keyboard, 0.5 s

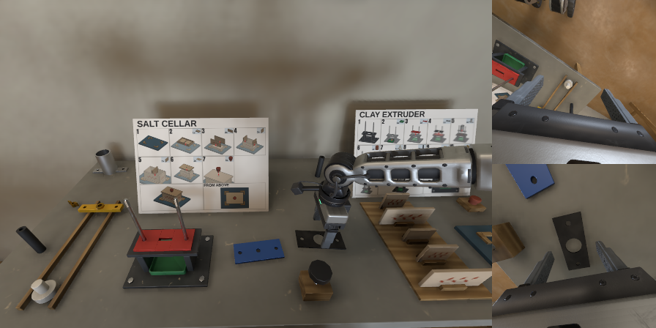R 208 487 367, 0 100 0, 4 0 100, 80. L -411 253 105, 0 100 0, -92 0 -40, 110. Base. Head -24 36. Camera 533, 0 58 81, 100 0 0

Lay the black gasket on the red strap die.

R> f26 s2
